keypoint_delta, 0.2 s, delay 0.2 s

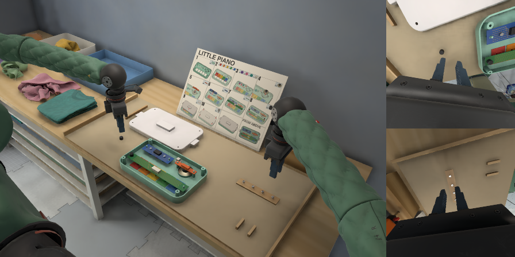R 256 671 703, 0 100 0, -63 0 -78, 22. L -264 712 978, 0 100 -1, 36 -1 -93, 26. Camera 802, 1 59 81, 100 -1 0

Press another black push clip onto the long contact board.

R500500500500501501500501501 L487520526500501501500500501
